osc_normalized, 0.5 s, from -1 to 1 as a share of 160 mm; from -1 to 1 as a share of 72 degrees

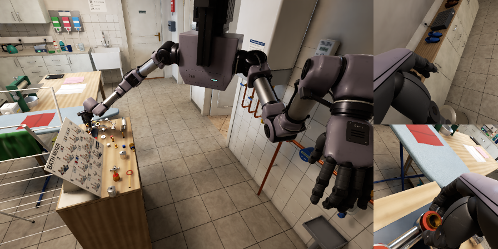R 230 -801 89, 4 -3 -100, -31 -95 1, 32, tips 15 22 124, 22 69 126, 5 68 125, -12 42 58, -28 40 52. L 593 425 530, 0 0 -100, -100 0 0, 96, tips 15 12 123, 26 -105 124, 5 -106 125, -16 -106 122, -40 -102 103. Base. Camera 933 256 831, -77 -31 -57, -39 92 3

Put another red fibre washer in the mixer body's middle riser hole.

[-0.001, 0.005, 0.008, 0.000, 0.000, 0.000, 0.31, -0.006, -0.049, 0.006, 0.000, 0.029, 0.004, 0.000, 0.029, 0.009, 0.000, 0.000, 0.000, 0.000, 0.000, 0.000, 0.000, 0.000, 0.000, 0.000, 0.000, 0.000, -1.00, 0.000, 0.000, 0.000, 0.000, 0.000, 0.000, 0.000, 0.000, 0.000, 0.000, 0.000, 0.000, 0.000, 0.000, 0.000, 0.000, 0.000, 0.000]
